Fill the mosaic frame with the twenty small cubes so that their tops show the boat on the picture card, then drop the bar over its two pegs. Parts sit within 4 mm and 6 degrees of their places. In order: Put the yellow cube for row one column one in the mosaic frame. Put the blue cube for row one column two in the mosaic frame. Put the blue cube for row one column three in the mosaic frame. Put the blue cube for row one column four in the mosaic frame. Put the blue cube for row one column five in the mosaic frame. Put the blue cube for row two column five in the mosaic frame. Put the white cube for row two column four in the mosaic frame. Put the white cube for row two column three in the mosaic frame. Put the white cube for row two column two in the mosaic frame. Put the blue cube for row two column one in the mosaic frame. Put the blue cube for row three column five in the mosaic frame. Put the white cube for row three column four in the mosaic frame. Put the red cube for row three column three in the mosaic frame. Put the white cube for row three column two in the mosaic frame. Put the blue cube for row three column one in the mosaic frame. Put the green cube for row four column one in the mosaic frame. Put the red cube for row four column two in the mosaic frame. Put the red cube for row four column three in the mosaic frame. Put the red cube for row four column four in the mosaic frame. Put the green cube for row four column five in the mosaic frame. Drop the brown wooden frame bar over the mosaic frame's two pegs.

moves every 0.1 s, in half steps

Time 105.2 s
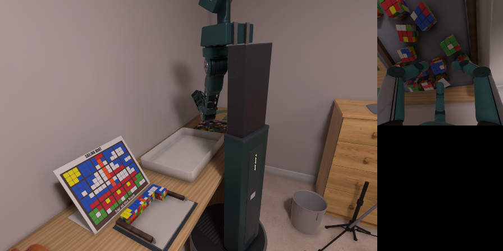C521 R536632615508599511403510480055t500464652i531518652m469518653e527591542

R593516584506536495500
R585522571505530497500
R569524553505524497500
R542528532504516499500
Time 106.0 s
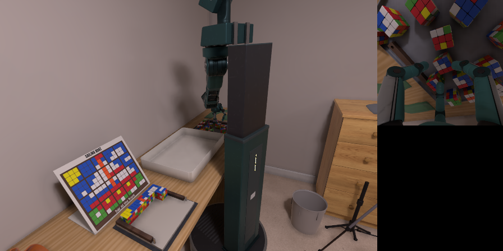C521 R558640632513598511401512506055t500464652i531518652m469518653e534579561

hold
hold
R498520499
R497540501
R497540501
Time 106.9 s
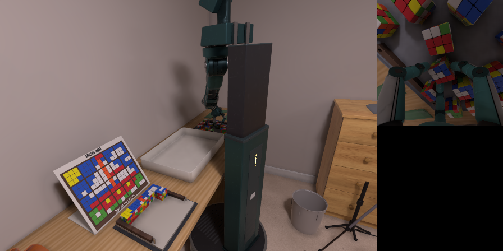C521 R557649632513598511401513506049t500467652i529516652m472516653e534577563

Rt500502500i497498499m504498499
Rt500507498i491495497m510494496
Rt500512496i485491494m516491493
R500496500t500513496i484491494m517490493
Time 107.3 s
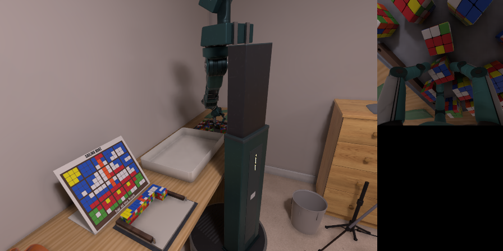C521 R557649632513598511401513506045t500468652i526515652m474515652e534577563

R498476499500498500500t500512496
R493454496500496500500i486492494
R472440481500490500500
R446434464498482499500
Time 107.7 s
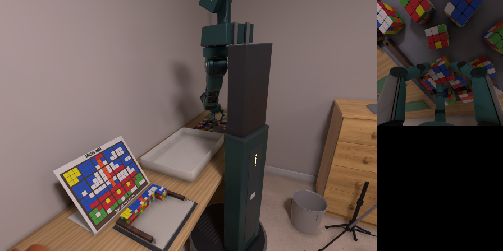C521 R553639630512598512401512501045t500469652i526515652m474515652e533581558

R423434444499474497500
R408440431499468497500
R403454421496464499500
R404470417496462499500
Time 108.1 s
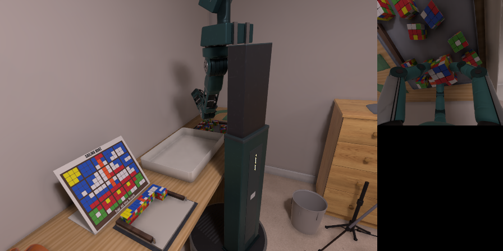C521 R536628617511598514403514480045t500469652i526515652m474515652e526591543

R410486413498460499500
R414496408498460499500
R419500405498458499500
R421502404497456501500
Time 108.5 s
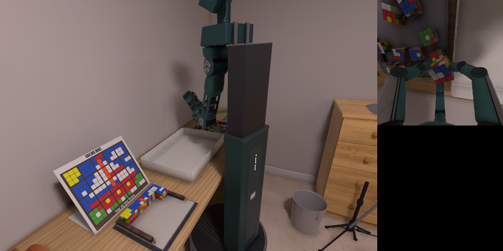C521 R515626595507598517416515448045t500469652i526515652m474515652e524598525

R422502400497454501500m515490494
R427502397499454502500
R430502396499452502500m515490494
R435502394499450502500m515490494
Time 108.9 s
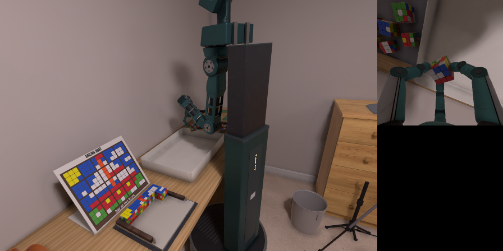C521 R499626573500598518439515422045t500469652i526515652m474515652e529601509

R438502392499450504500m515490494
R440502391497450503500m515490494
R443502388497448503500m515490494
R446502386497446503500m515489494
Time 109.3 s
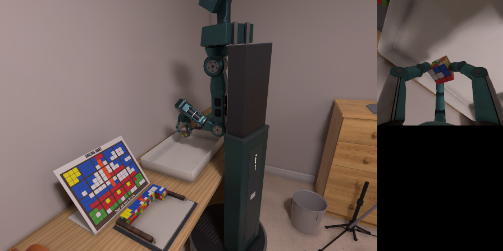C521 R488626552493598517467514407045t500469652i526515652m474515652e539601501

R448502387497446503500m515489494
R450502386497446501500m515489494
R451502384496446501500m515489494
R453502382496446501500i487491494m515489493
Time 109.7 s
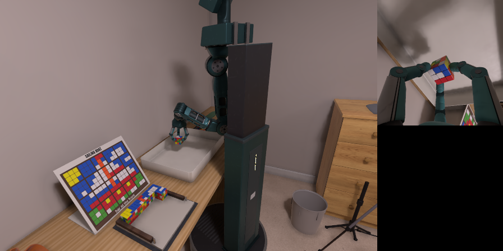C521 R475626524486598511511512401045t500469652i526515652m474515652e544601503

R458502382496448501500i487491494m514489493
R460502380497450501500i487491494m514489493
R463500377498450499500i487491495m514489494
R467502378498452499500i487491495m514489494
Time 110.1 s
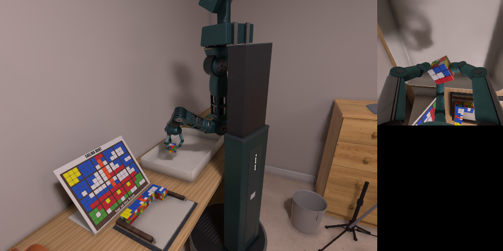C521 R468626501484599506543512410045t500469652i526515652m474515652e539601505

R470502377498454499500i487491495m514489494
R473502374498454499500i487491495m514489494
R477500373498454499500i487491495m514489494
R481500374498456499500i487491495m514489494
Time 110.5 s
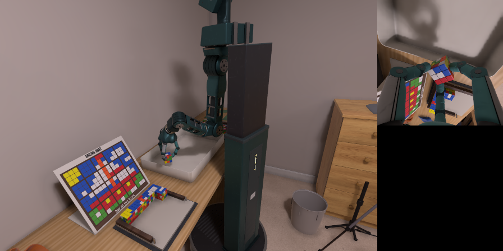C521 R462626471484599499573512433045t500469652i526515652m474515652e530601499

R483500373498454499500i487491495m514489494
R485502374498454499500t500512495i487491494m514489494
R487502374498454499500i487491494m514489494
R490504373497454501500i487491495m514488494
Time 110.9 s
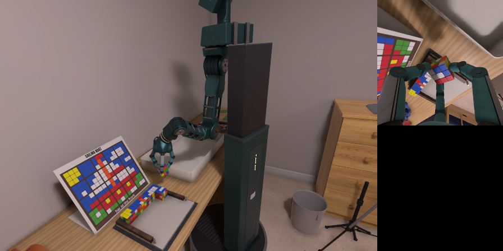C521 R459626447485599495590511457045t500469651i526515652m474515652e523599489

R492510374497454501500t500512496i487491495m514488494
R495514377499456502500i487491495m514488494
R498518392497460501500i487491494m514488493
R500522414497468501500i487491494m514488493
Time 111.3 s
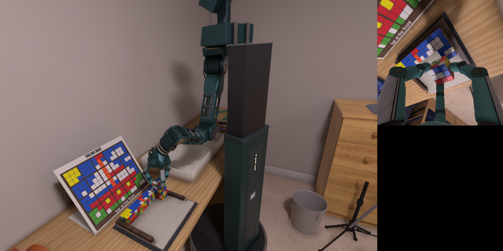C521 R458630420487599490599512491045t500469651i526515652m474515652e518596477

R500526446497480501500i487491494m514488494
R500526473498490499500i487491495m514488494
R501516490498496499500i487491495m514488494
Ri487491495m514488494
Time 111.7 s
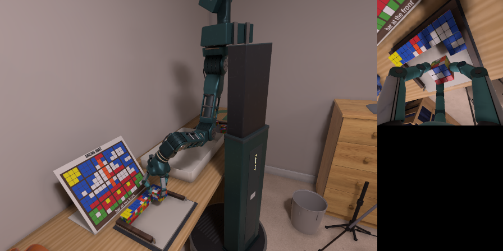C521 R458634414488599489599512498045t500469651i526515652m474515652e517594475

Ri487491495m514488494
Ri487491494m514488493
Ri487491494m514488493
Ri487491494m514488493
Ri487491495m513488494
Ri487491495m513488494
R500502500i487491495m513487494
R498518499i487491495m513487494
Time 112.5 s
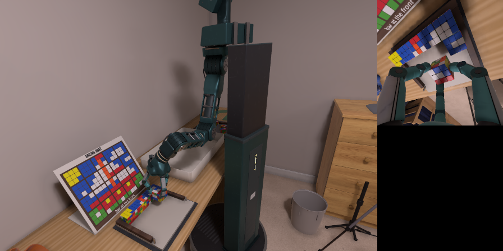C521 R458634414488598488599512498045t500469651i526515652m474515652e517595475

R499534502500498500500i487491495m513487494
R502542507i487491495m513487494
R504540508i487491495m513487494
R504534508i487491495m513487494
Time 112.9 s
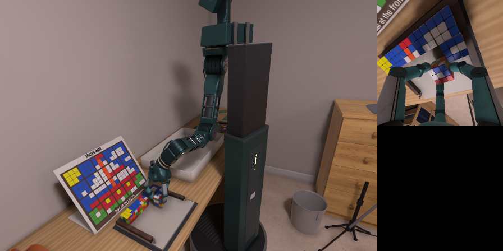C521 R459643415488599488599512499045t500469651i526515652m474515652e518596477

R501526503t500509497i490493496m510490496
R500516500t500503499i497498499m504497499
R500508500t500499500i501500500m499500500
Rt500499500i501501500
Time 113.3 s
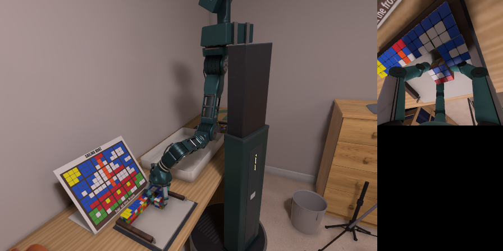C521 R459646415488599488599512499048t500467652i527516652m472516653e519596478

R502496501t500498500i502501500m499501500
R502472501t500498500i502501500m498501500
R504452499
R526460491
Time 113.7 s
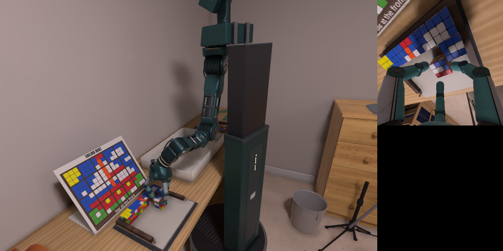C521 R460640415488598488599512499052t500465652i529517652m471517653e519596477

R549482484i502501500m498501500
R562496482
R562502482t500499501
R547508485
